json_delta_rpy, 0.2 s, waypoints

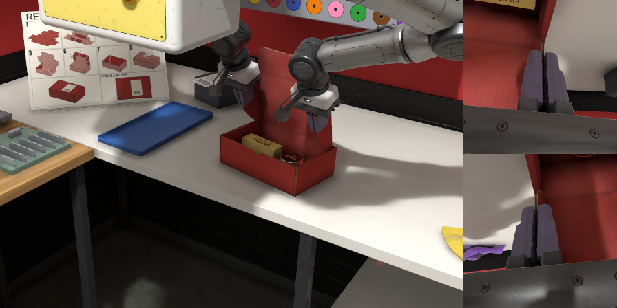R 406 -170 160, 35 -5 -94, 13 99 -1, 2. L 443 50 160, 34 -6 -94, 21 98 1, 2. Camera -758 -671 701, 76 48 -45, 54 -84 3

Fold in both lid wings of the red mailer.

{"right": {"position": {"x": -11.1, "y": 8.6, "z": -12.8}, "rotation": {"roll": 1.3, "pitch": -8.8, "yaw": -7.1}, "grip": 0.00}, "left": {"position": {"x": -13.0, "y": -4.2, "z": -13.8}, "rotation": {"roll": -4.1, "pitch": -8.6, "yaw": 7.3}, "grip": 0.00}}
